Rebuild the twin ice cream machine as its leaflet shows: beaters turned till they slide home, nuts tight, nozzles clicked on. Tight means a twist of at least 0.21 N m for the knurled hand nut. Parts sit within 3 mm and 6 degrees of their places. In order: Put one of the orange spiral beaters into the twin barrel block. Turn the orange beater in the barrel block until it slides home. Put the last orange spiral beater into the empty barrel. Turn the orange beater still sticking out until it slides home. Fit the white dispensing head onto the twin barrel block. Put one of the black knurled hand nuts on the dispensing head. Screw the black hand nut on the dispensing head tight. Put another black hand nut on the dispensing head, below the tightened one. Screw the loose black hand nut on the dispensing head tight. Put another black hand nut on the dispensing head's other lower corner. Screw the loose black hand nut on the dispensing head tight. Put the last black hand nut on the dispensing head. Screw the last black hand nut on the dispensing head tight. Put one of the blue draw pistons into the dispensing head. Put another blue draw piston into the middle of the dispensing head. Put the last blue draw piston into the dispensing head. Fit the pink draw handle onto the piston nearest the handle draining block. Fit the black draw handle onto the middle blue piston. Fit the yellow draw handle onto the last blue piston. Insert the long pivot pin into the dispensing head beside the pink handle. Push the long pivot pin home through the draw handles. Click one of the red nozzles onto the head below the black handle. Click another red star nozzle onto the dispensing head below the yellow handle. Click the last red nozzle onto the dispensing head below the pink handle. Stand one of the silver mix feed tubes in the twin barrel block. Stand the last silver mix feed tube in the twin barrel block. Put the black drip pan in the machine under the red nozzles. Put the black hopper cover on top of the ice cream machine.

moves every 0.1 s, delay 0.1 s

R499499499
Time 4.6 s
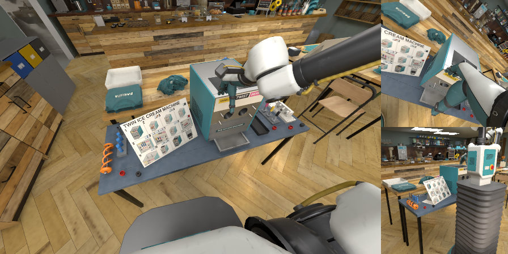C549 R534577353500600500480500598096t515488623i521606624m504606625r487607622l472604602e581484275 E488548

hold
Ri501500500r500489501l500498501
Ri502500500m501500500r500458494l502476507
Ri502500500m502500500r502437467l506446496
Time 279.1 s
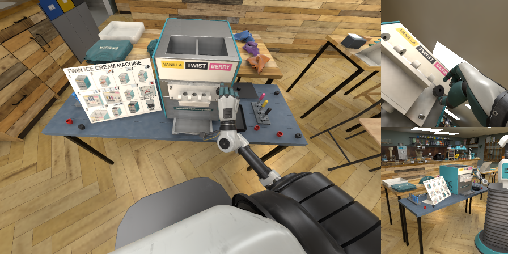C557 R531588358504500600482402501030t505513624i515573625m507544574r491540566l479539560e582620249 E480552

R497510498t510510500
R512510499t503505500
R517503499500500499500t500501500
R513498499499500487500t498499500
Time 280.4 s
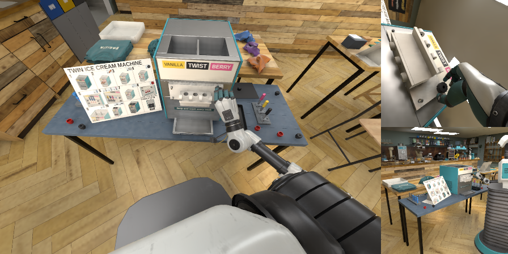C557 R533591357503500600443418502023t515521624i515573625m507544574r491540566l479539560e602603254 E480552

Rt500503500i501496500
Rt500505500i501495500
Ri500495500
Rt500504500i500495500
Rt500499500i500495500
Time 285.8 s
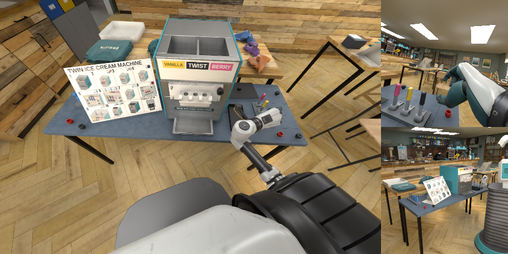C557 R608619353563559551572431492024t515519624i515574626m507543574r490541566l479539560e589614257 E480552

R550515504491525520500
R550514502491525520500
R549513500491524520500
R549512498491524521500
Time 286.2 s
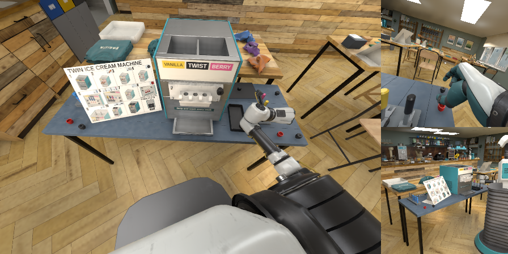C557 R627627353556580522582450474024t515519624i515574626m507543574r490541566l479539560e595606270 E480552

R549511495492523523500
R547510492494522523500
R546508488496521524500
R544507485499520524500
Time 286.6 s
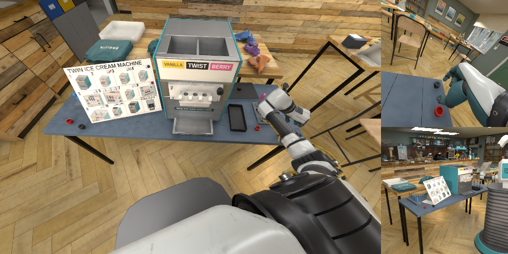C557 R646633349531595500583473452024t515519624i515574626m507543574r490541566l479539560e601594280 E480552

R539505484501517522500
R532504483502514519500
R522502485503510515500
R514500489503507510500
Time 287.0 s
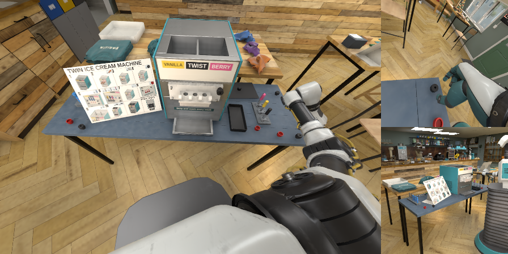C557 R658636343504600499576497435024t515519624i515574626m507543574r490541566l479539560e604584285 E480552

R507498493
hold
hold
hold
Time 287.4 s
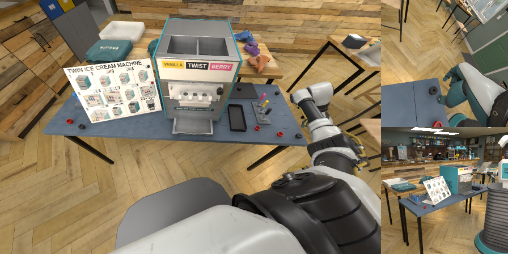C557 R660636342500600500574501433024t515519624i515574626m507543574r490541566l479539560e605583285 E480552

hold
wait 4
R498497497
hold
hold
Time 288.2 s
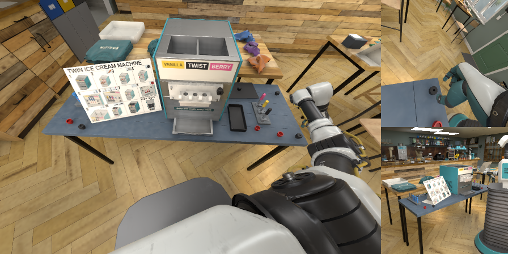C557 R660636342500600500574500433024t515519624i515574626m507543574r490541566l479539560e605582285 E480552

hold
R498497498
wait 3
R498504497
R498511497
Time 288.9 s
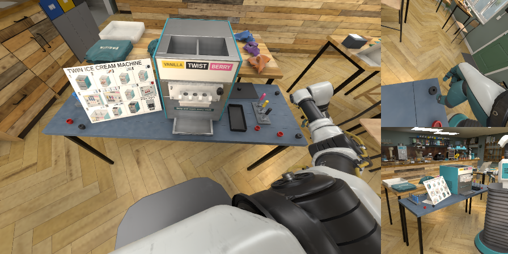C557 R660637342500600500574500433024t515519624i515574626m507543574r490541566l479539560e605583285 E480552

R497519497
R498522497
R498521497
R498518498
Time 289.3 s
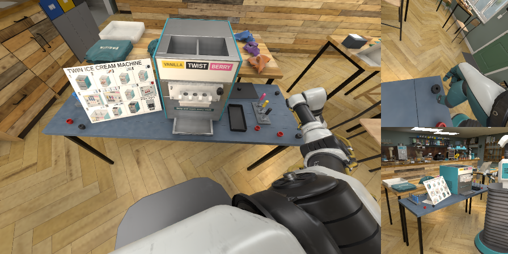C557 R659645342499600500574500433024t515519624i515574626m507543574r490541566l479539560e601588287 E480552

R498515498
R498513498
R498510498
R499506498
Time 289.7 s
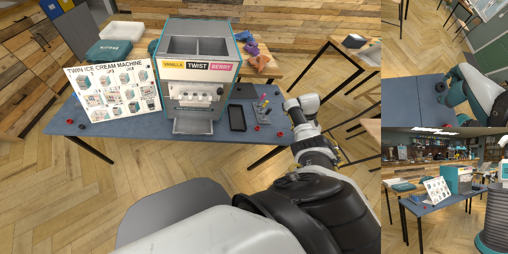C557 R659652342500600500574500433024t515519624i515574626m507543574r490541566l479539560e597591289 E480552

R498503498
hold
hold
hold
Rt500504500i500495500
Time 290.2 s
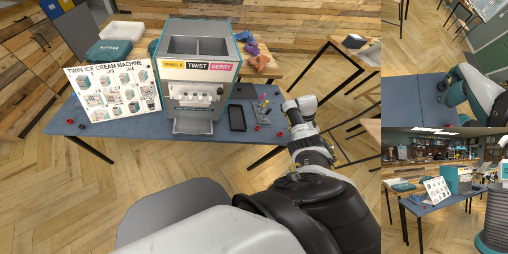C557 R659653342500600500574500433024t515519624i515574626m507543574r490541566l479539560e596592290 E480552

hold
Rt500504500i500495500
Rt500504500i500494500
hold
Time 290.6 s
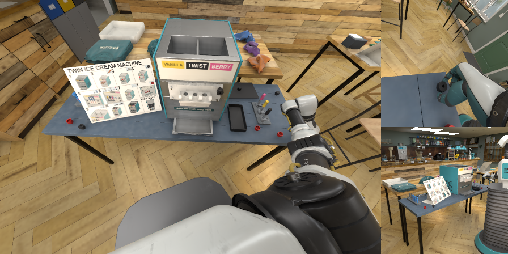C557 R659653342500600500574500433017t515524624i515568626m507543574r490541566l479539560e596592290 E480552

Rt500503500i500494500
Rt500501500i500497499
Rt501505499i501493498m500500499r500500499l500500499
Rt501510498i502490497m500500497r500500497l501500497
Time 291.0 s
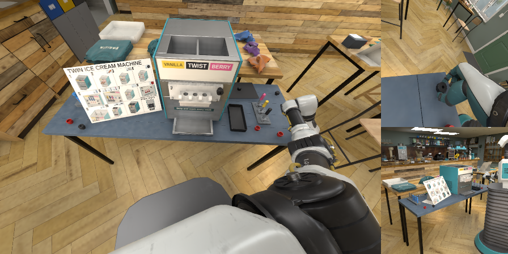C557 R659653342500600500574500433015t515524624i515565625m507543574r490541566l479539559e596591290 E480552

Rt501512497i502490497
Rt500512497i501489497m500500497r500500497l501501497
Rm500500497r500500497l501500497
Rm500500497l500500498
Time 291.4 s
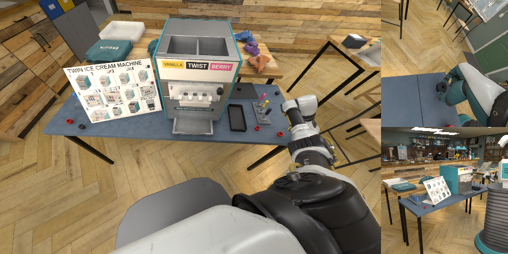C557 R659653342500600500574500433013t515526624i515565625m507543570r491540562l479539556e596591290 E480552

Rm500500497r500500497l500500498
hold
R499496498m500500497r499500497l500501498
R499492498
R500486498m500500497r500501498l500501498
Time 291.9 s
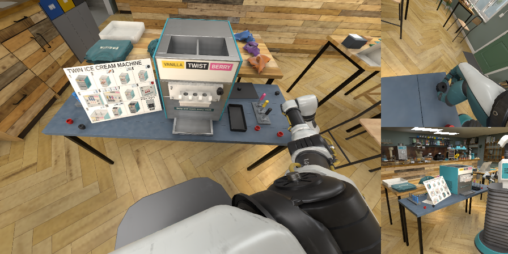C557 R659653342500600500574500433013t515526624i515565625m507543566r490540558l479540553e597591290 E480552

R500480497
R497476499500499499500
R488477503498496494500m500501499r499501499l500501499
R478481509496491488500
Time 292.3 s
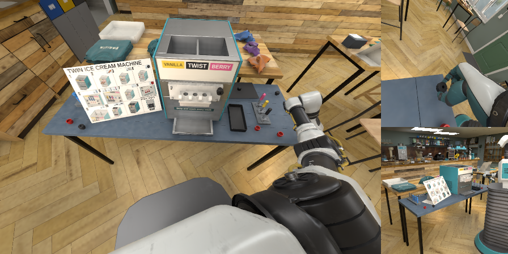C557 R659646342501600500575499434013t515526624i515565625m507543564r490541557l479541551e601589286 E480552

R468487513496486481500
R461490514497483477500m499501499r500502499
R456492512499481476500
R456492510501480477500
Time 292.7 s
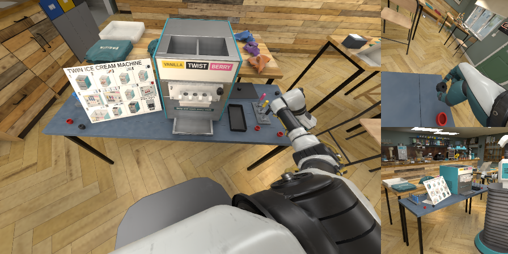C557 R647641347528596498583475450014t515526624i515565625m506545563r490543556l478542551e597598280 E480552

R455491507503479477500
R454490504504478477500
R453488502506477478500
R453487500506477479500
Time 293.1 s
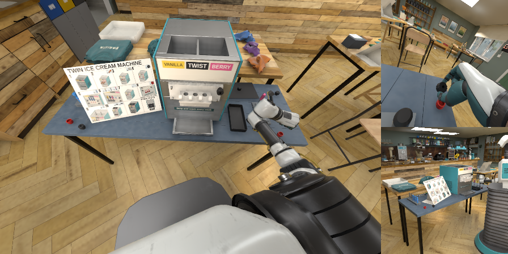C557 R631637351554583514582450473014t515526624i515565625m506545562r490543556l478542551e591610269 E480552

R452486498506476480500
R450485497506476480500
R449484496506475480500
R449484495506475480500
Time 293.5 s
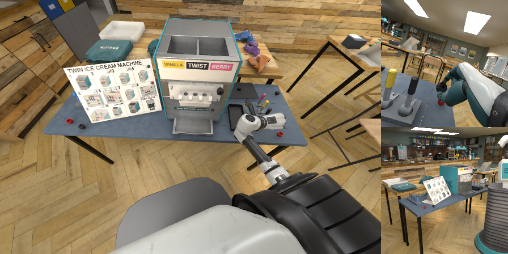C557 R612631351566564539572431493014t515526624i515565625m506545562r490543556l478542551e585618256 E480552

R448484494506475480500
R447483493506475480500
R446483493505475480500
R444483492505475480500
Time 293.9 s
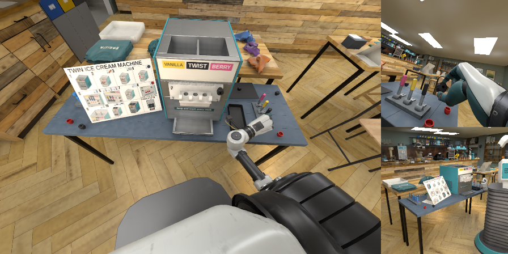C557 R592623350563542565550414507014t515526624i515565625m506545562r490543556l478542551e581620243 E480552

R443484492505475480500
R442483492505475480500
R442484492504475479500
R442484492504475479500
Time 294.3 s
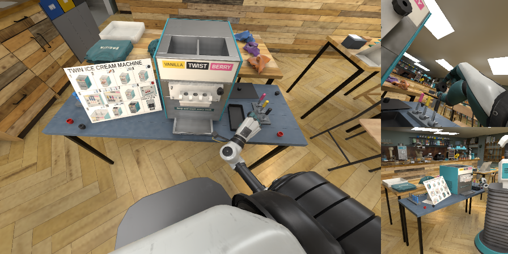C557 R569616348547522586522403513014t515526624i515565625m506545562r490543556l478542551e581619235 E480552

R441485491505475479500
R441485491505475480500
R446487492504478481500
R455489493504481484500
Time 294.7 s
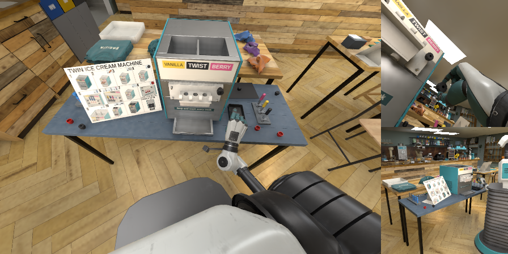C557 R546609344521506598491401508014t515526624i515565625m506545562r490543556l478542551e585616233 E480552

R466492495503486488500
R476495497502490491500
R486497499501494495500
hold
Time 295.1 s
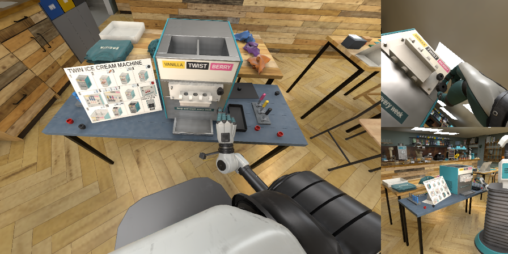C557 R533606342505500600476403501014t515526624i515565625m506545562r490543556l478542551e587615234 E480552

hold
hold
hold
hold
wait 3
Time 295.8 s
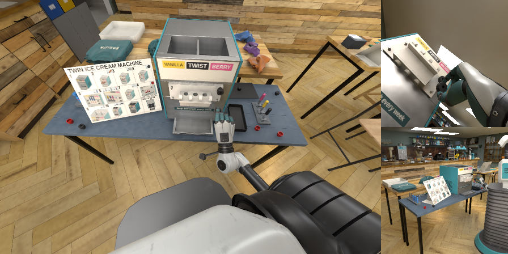C557 R532606342503500600475403501014t515526624i515565625m506545562r490543556l478542551e587615234 E480552

R500499501
hold
R499499501
hold
hold
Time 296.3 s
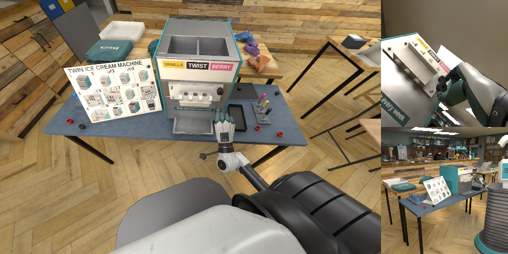C557 R533606343503500600475403501014t515526624i515565625m506545562r490543556l478542551e587615235 E480552

R499499500
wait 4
R499499504
R500499510501500499500
R501499517501499499500
R501499520501499499500
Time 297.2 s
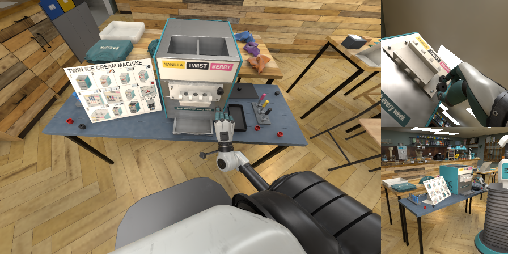C557 R533606345503499600474403500014t515526624i515565625m506545562r490543556l478542551e587616238 E480552

R501499519501499500500
R500499514501499500500
R500499507
hold
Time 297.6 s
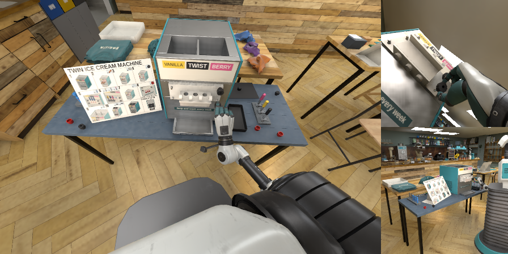C557 R533606352502498600474403498014t515526624i515565625m506545562r490543556l478542551e587617243 E480552

hold
hold
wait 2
R499499501
R499499502
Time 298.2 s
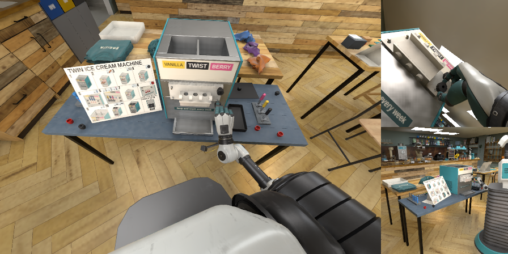C557 R533607352502498600474403499014t515526624i515565625m506545562r490543556l478542551e587617243 E480552

R499499503
R499499504
R499498505
R499498505
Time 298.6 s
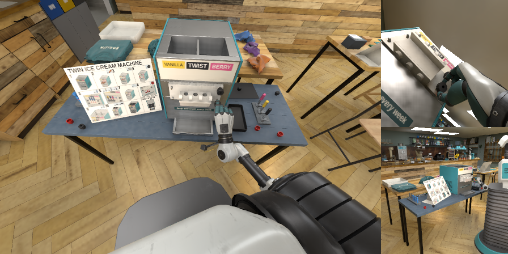C557 R533607354502498600474403498014t515526624i515565625m506545562r490543556l478542551e586617244 E480552

R499499505
R499499504
R499499504
R499498504
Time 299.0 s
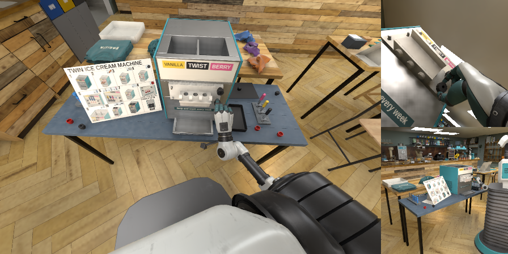C557 R533607356502498600474403499014t515526624i515565625m506545562r490543556l478542551e586617246 E480552

R499498504
R499498503500500501500
R498498500500500500500
hold
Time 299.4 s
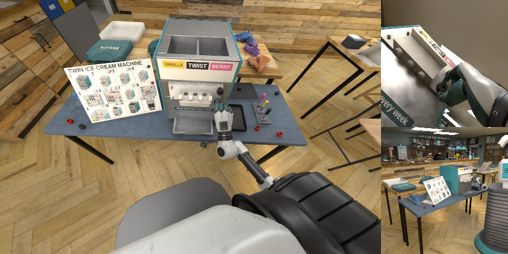C557 R533607357502498600474403499014t515525624i515564625m506545562r490543556l478542551e585618246 E480552

hold
hold
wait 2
R498498502501500508500
R498498502501500516500
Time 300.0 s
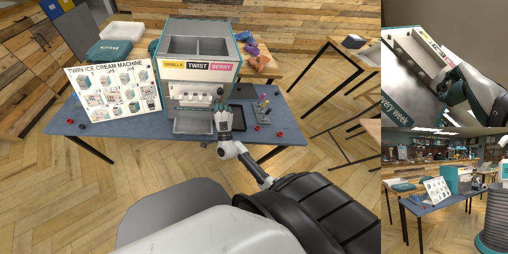C557 R533607357502498600475403499014t515525624i515564625m506545562r490543556l478542551e584618246 E480552

R498498502501500520500
R499498502501500519500
R499498502501500513500
hold
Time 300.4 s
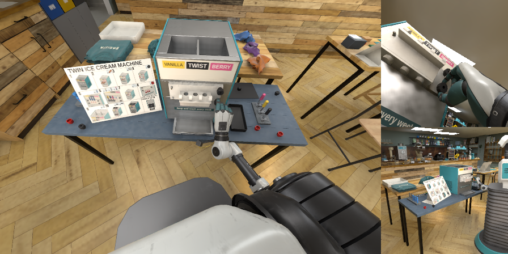C557 R533606357502498600500400498014t513525624i515564625m506545562r490543556l478542551e576623245 E480552

hold
R499499500
hold
hold
hold
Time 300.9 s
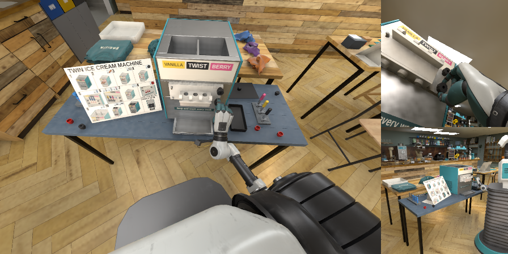C557 R533607357502497600502400497014t513525624i515564625m506545562r490543556l478542551e576623244 E480552

R499499500
Rt504512498
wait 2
Rt503511498i501491498
R499498501t502505499i501495499
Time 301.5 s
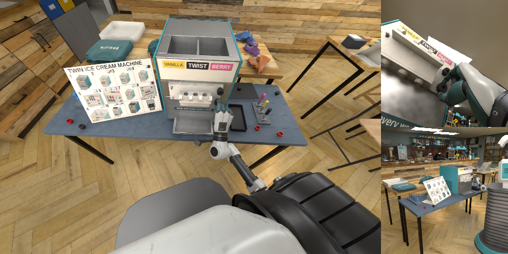C557 R533607356502497600502400497015t514525624i515565625m506545562r490543556l478542551e576623244 E480552

R498498502500500501500t499500500i500500499
Rt500497500i500502500
R499499502500500502500t500496500i500504500
R499499501500500505500t501495500i500508500m500499503r500498502l500499502
R497499500499500508500t501497500m500498505r500499504l500499503
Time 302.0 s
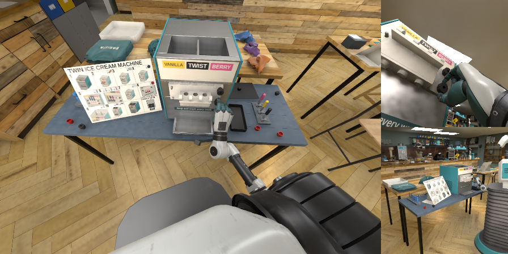C557 R533607357502498600504400498020t513521624i515568625m506545562r490543556l478542551e574624244 E480552

R489497500499501510500t501500500i500504500m500500506r500498507l501498506
R481497500499501510500m500500506l500500504
R482507500499500507500m500500506r500500504l500500502
R490517499t501500500m500499505r500500502l500500502
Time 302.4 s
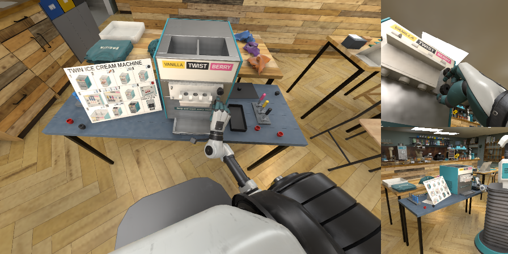C557 R529606357504499600517402499023t514520624i515573625m506544570r490541563l478540556e564627243 E480552

R505517499m500500502r500500502
R518510499m500500502
R526505499r500500501l501500501
R530502499m500500501r500499501l501500501
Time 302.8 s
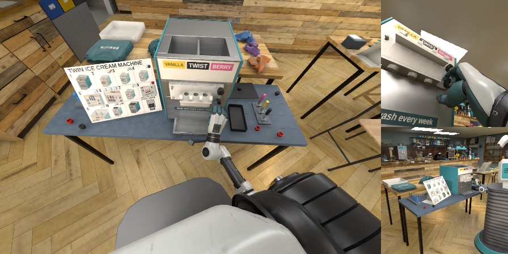C557 R532611357503499600518402498026t515520624i518580626m506543574r490541565l478540558e569626244 E480552

R524487500i497489499
R512470500i499488499l500499501
R493469500i500497500
R479483499i500500501
